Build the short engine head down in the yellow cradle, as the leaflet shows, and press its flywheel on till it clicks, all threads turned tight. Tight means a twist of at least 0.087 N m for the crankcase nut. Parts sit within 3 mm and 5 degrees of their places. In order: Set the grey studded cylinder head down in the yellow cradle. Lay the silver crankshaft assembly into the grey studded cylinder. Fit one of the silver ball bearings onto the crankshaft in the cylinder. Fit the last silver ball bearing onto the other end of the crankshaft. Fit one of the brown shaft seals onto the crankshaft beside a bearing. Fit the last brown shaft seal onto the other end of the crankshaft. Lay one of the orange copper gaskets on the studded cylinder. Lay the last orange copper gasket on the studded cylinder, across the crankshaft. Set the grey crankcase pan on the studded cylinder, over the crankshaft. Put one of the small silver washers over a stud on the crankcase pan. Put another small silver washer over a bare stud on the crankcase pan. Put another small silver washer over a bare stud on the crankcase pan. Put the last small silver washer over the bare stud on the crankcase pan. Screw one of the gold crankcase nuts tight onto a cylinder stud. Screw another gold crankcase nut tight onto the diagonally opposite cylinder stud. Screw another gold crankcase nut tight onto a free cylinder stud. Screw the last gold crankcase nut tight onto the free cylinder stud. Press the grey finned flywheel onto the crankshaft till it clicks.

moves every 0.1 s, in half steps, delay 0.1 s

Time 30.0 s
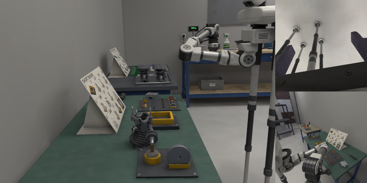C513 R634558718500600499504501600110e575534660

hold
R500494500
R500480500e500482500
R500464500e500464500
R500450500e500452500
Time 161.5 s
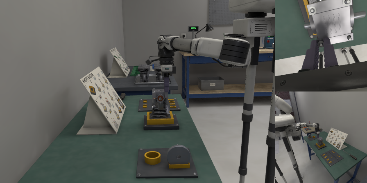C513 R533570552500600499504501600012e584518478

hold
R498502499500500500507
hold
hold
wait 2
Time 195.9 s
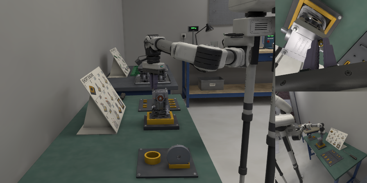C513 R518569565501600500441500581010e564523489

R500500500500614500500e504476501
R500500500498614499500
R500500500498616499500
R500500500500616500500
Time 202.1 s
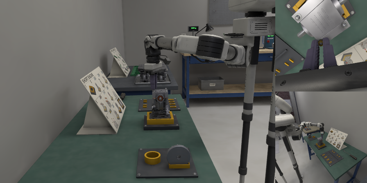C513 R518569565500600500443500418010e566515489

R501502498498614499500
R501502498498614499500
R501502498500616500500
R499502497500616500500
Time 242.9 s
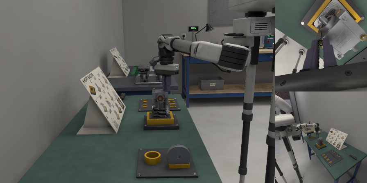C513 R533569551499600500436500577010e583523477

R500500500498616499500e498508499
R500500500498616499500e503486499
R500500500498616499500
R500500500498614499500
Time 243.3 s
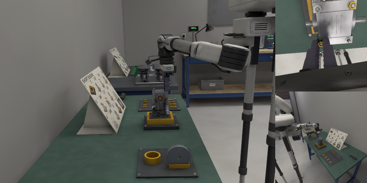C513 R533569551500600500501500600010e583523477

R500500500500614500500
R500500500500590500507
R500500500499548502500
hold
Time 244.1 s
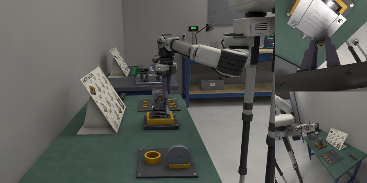C513 R533569551500600500567500575017e582527478

R500500500500432500500
R500500500500398500500
R500500500502386501500
R500500500502386501500
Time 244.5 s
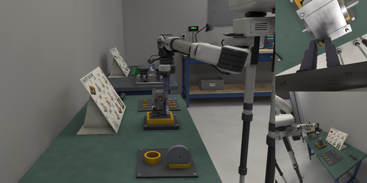C513 R533569551500600500523501597017e583525478

R500500500502386501500
R500500500502386501500
R500500500503384499500
R500500500503384499500
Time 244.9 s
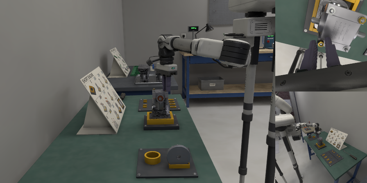C513 R533569551499600500438500578017e585517478

R498500499502384501500
R500500500502386501500
R500500500502386501500
R500500500503386499500
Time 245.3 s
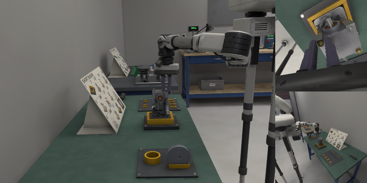C513 R533570551499600500402499519017e586512478

R500500500503384499500e510456510
R500500500502384501500
R500500500500386500500e505472506
R500498500502386501500e500498500
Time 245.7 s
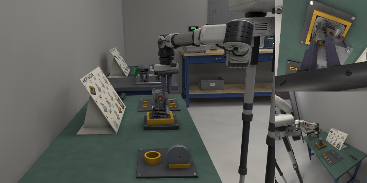C513 R533570551499600500418499442017e588504480

R500500500503386499500
R500500500502384501500e500502500
R500500500500384500500e498504499
R500500500502386501500
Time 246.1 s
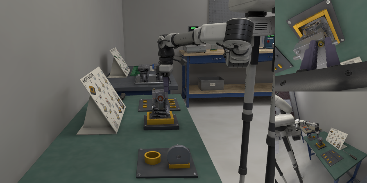C513 R533569551499600500485500401017e588502480

R500500500502386501500e500500500
R502500501502384501500
R500500500503384499500e497512498
R498500499501386498500e497508498
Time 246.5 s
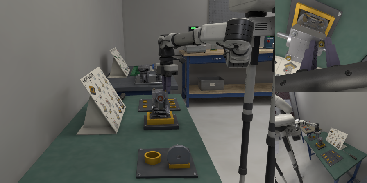C513 R533569551499600500561500421017e588502480

R500500500500386500500
R500500500500408500500e501492503
R502500501500452500500
R500500500500486500500
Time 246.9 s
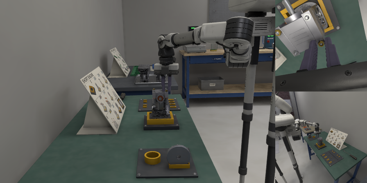C513 R533569551500600500598500480017e588502480

hold
hold
R500500500500500500496
hold
hold
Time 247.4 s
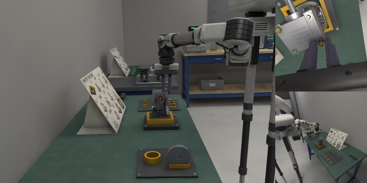C513 R533569551500600500598500480017e588502480

hold
R500500500500500500497
hold
R500500500500500500497
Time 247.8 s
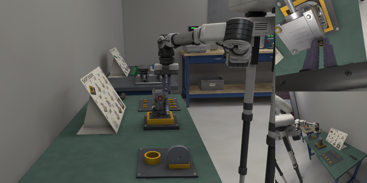C513 R533569551500600500598500480010e588502480

hold
R500500500500508500500
R500500500500546500500
R500500500500586500500
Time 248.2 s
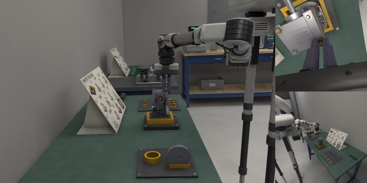C513 R533569551500600500597500476010e588502480

R500500500500610500500
R500500500500614500500e492544490
R500500500498614499500
R500500500497614501500
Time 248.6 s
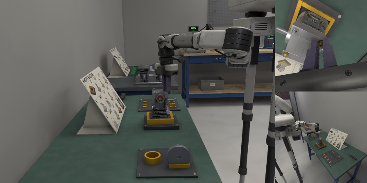C513 R533569551500600500546500411010e586511478

R500500500499616502500
R500500500500616500500
R500500500498616499500
R500500500498614499500e488538499
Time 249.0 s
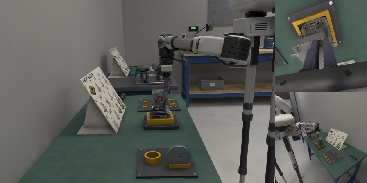C513 R533570551499600500477500403010e585516478

R500500500498614499500
R500500500498614499500
R500500500500616500500
R500500500500616500500e501508498
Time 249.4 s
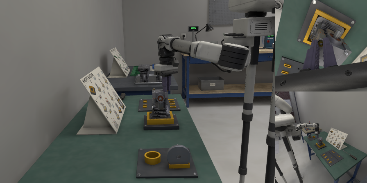C513 R533570551500600500414500449010e583522478

R500500500498616499500e504488498
R500502500497614501500
R500502500498614499500
R500502500498616499500e501496498
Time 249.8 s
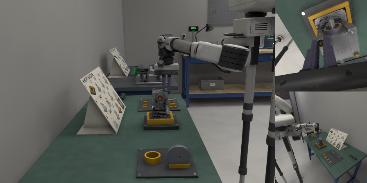C513 R533570551499600500404499527010e583523477

R500502500498616499500e503486499
R500502500500614500500
R500502500498614499500
R500502500498616499500e499494502
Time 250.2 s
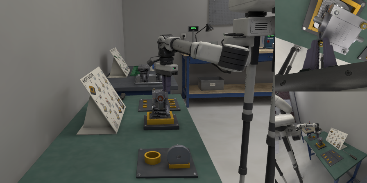C513 R533570551500600500452500588010e583523477

R500502500497616501500e502486501
R500502500500614500500
R500502500498614499500
R500502500498608499507
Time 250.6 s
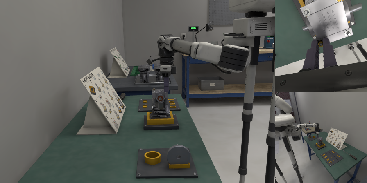C513 R533570551500600500530500595010e583524477

R500502500499572502500
R500502500500530500500
hold
R500500500500492500500
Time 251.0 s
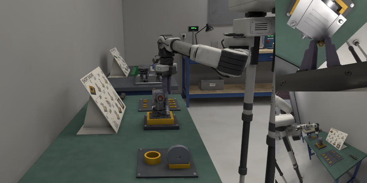C513 R533570551500600500567500574017e583527477

R500498500500454500500
R500498500500414500500
R500500500500390500500
R500500500502386501500
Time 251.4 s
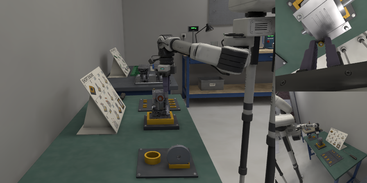C513 R533570551500600500533500594017e583525478

R500500500502384501500
R500500500502384501500
R500500500502384501500
R500500500502386501500
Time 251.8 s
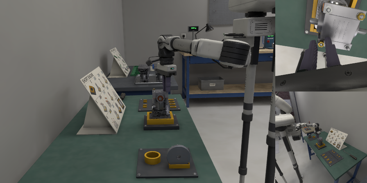C513 R533570551499600500455500589017e584519478

R500500500503386499500
R500500500503386499500
R500500500502384501500
R500500500502384501500
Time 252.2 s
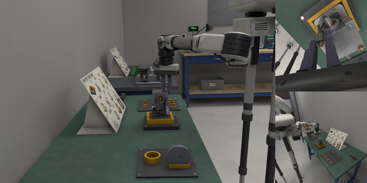C513 R533570551500600500404500529017e586513478

R500498500502384501500
R500498500503386499500
R500500500502386501500
R500500500502386501500e504482505
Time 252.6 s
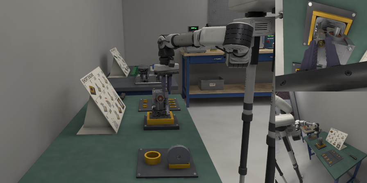C513 R533570551500600500413500451017e587505479

R500500500500384500500e499496502
R500500500503384499500
R500500500502386501500e500500500
R500500500502386501500e500500500
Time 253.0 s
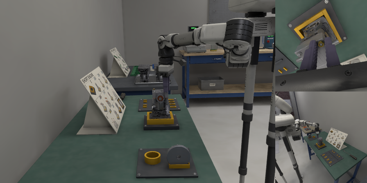C513 R533570551500600500475500403017e588502480

R500500500502386501500e497510498
R500500500502384501500e500502500
R500500500500384500500
R500500500501384498500e497502501
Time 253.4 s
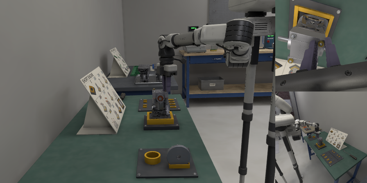C513 R533570551499600500561500421017e588502480

R500500500503386499500e498506499
R500502500502394501500
R500500500500430500500
R500500500500470500500
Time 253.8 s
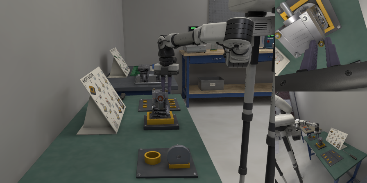C513 R533570551500600500597500474017e588501480

hold
hold
hold
R500498500
R500496500500500500496
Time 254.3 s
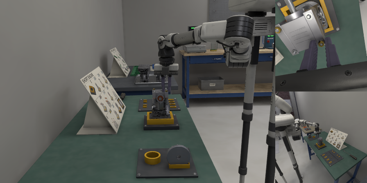C513 R533570551500600500598500480017e589500481

hold
hold
hold
hold
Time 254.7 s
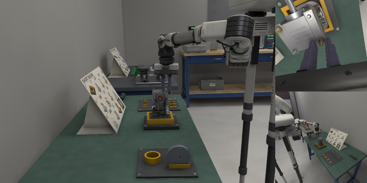C513 R533569551500600500598500480017e589500481

R500500500500500500497
hold
R500500500500500500497
hold
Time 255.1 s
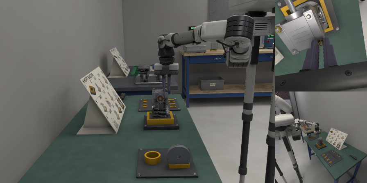C513 R533569551500600500598500480010e589500481

hold
R500500500500508500500
R500500500500546500500
R500500500500586500500e491538492
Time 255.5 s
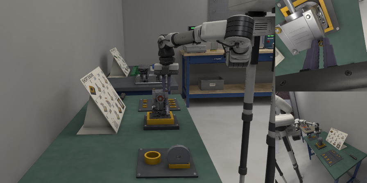C513 R533569551500600500595500469010e588501481

R500500500498610499500
R500500500497614501500
R500500500499614502500
R500502500500614500500
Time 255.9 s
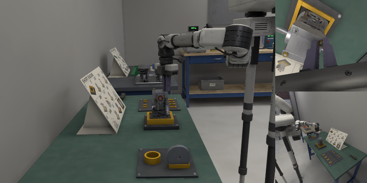C513 R533569551499600500554500416010e587507479

R500502500498616499500
R500502500498616499500e489542495
R501502498498614499500
R501502498498614499500
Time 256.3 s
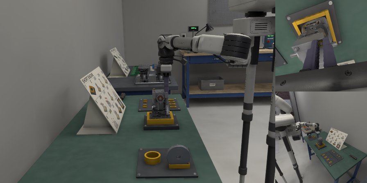C513 R533569551500600500477500403010e585514478

R501502498498616499500
R501502498498616499500
R501502498498614499500
R501502498498614499500
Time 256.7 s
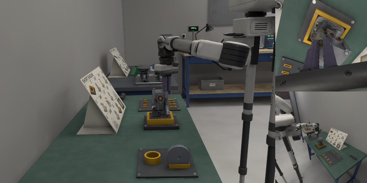C513 R533569551500600500414500449010e584521477

R500502500498616499500e499508497
R500502500498616499500e501496498
R501502498498614499500
R499502497498614499500
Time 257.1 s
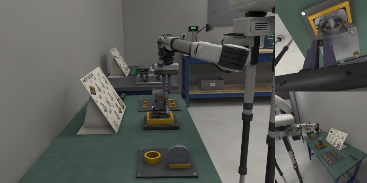C513 R533570551500600500404500527010e583523477

R498502499497616501500e504490498
R498502499499616502500
R500502500497614501500
R498502499498614499500e494518501
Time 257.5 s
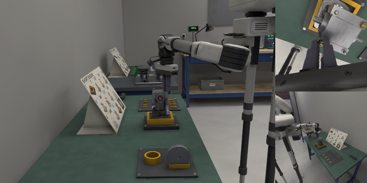C513 R533570551499600500453499588010e584523477

R500502500498614499500e503486499
R500502500498616499500e503484499
R498502499497616501500
R498502499498608499507
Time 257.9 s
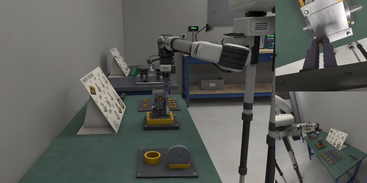C513 R533570551500600500540500592010e583524477

R500502500500570500500
hold
hold
R500500500500492500500
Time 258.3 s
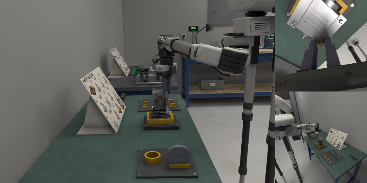C513 R533570551500600500566500575017e583526477

R500500500500458500500
R500500500500420500500
R500500500500396500500
R500498500502392501500
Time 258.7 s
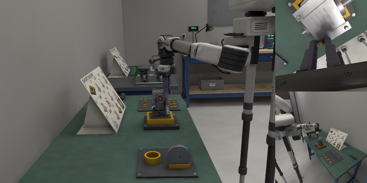C513 R533570551500600500535500594017e583524477

R498498499502392501500
R500500500502392501500
R500500500502390501500
R500500500502390501500
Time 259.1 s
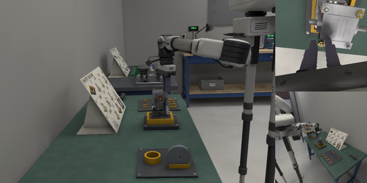C513 R533570551499600500461500592017e584519477

R500500500503392499500
R500500500503392499500
R500500500502392501500e510460507
R500500500500390500500
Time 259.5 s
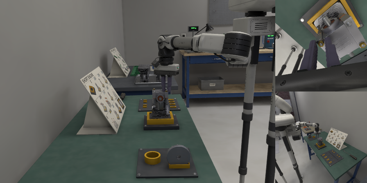C513 R533570551499600500405500530017e586510478

R500500500502392501500
R499500502503392499500
R500500500502392501500
R500498500502390501500e504484505
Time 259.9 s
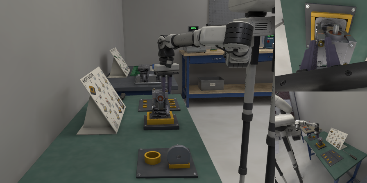C513 R533570551500600500410500456017e588503480

R500500500502392501500e503500499
R500500500503392499500
R500500500502392501500e498506499
R500500500500390500500e497506498
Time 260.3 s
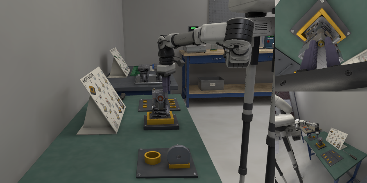C513 R533570551500600500456500410017e588502480

R500502500502392501500e500500500
R500500500502398501500e500502500
R502500501500434500500
R500500500500472500500
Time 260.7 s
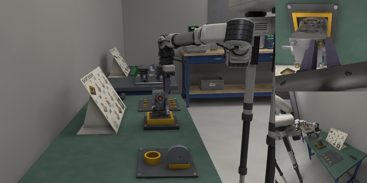C513 R533570551499600500527500404017e588502480

hold
hold
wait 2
R500498500501500498495
hold
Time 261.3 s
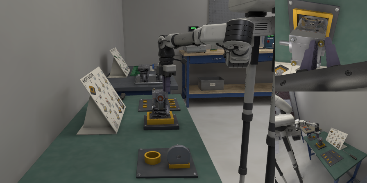C513 R533570551499600500532500405017e588503480

R500498500500500500500
hold
R500500500500500500497
hold
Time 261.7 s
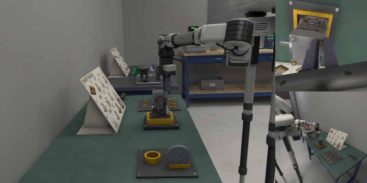C513 R533570551500600500532500405012e588503480

R500500500500508500500
R500500500500546500497e496520495
R500500500500586500500
R500500500498610499500
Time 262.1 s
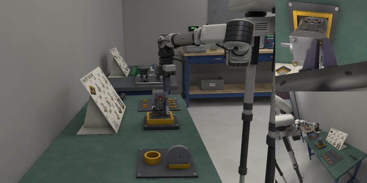C513 R533570551500600500521500402010e588504480

R500500500497614501500
R501500498497616501500
R501500498500616500500e492544494
R501500498498616499500
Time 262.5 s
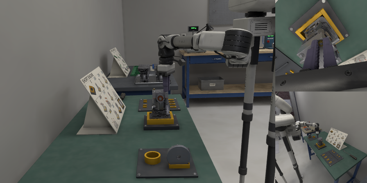C513 R533570551499600500446499416010e586511478

R500500500498614499500
R500500500498614499500
R501500498498616499500
R501500498498616499500
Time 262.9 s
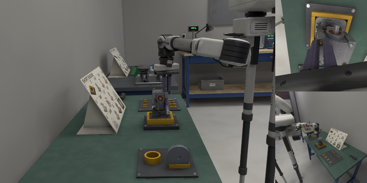C513 R533570551500600500402500481010e584519477

R501500498498616499500
R501500498498616499500
R500500500498616499500e501496498
R500500500498614499500
